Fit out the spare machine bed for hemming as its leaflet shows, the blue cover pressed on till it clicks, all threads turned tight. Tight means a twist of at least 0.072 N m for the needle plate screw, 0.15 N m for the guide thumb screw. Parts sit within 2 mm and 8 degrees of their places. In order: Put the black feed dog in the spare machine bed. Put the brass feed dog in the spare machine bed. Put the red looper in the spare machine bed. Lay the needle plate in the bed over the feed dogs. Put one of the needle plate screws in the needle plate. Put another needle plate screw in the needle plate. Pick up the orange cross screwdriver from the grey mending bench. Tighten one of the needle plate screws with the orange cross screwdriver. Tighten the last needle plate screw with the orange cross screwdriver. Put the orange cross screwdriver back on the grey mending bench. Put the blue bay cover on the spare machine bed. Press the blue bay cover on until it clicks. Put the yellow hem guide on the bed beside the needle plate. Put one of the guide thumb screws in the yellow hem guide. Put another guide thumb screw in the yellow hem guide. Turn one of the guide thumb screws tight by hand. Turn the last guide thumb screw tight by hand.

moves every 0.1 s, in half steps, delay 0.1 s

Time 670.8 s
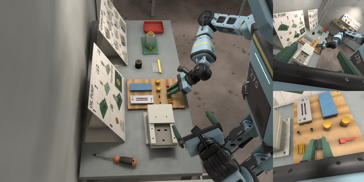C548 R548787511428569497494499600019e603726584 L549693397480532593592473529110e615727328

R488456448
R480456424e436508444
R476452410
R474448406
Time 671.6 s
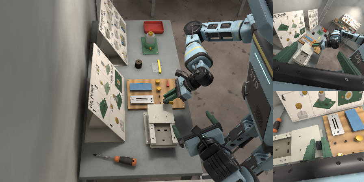C548 R539765477428570497494499600004e580726559 L549693397480532593592474529110e615727328

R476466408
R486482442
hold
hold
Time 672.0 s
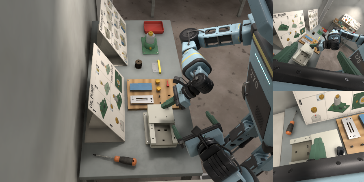C548 R535759461428570496494499600000e572724542 L549693397480532593592473529110e615727328

R500486502500500500500
R502474502500500500535
R508478516500500502500
R516492536500502504500
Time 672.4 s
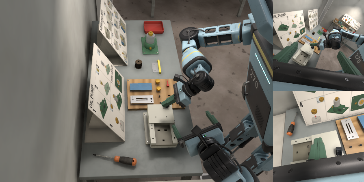C548 R535756462428570496494500600006e571723542 L549693397480532593592474529110e615727328

R524514556502508508500
R526534566502516508500
R520542550502518506500
R510538526500518504500
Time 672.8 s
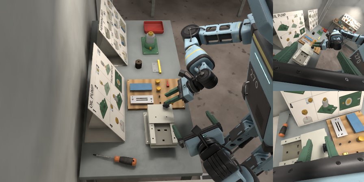C548 R540760474425566502502498600035e575725550 L549693397480532593592473529110e615727328

R504524510500512502500
hold
R500500502
hold
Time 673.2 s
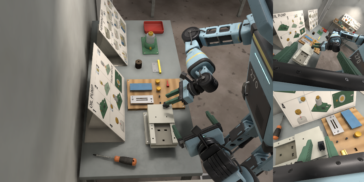C548 R541764476424565507508499600035e576729550 L549693397480532593592474529110e615727328

R500504500
R500526502500502500500
R502546504502506500500
R502548504
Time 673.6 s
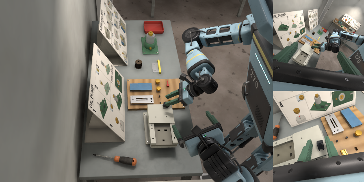C548 R541766477424565508509498600035e577730550 L549693397480532593592474529110e615727328

R500538502
R500518500
R500506500
hold
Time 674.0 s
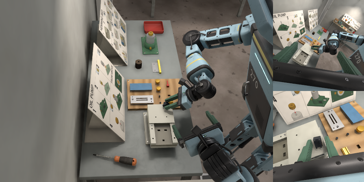C548 R542774477424564510511498599035e579733549 L549693397480532593592474529110e615727328

R500500500500500498465
hold
R500500500
hold
hold
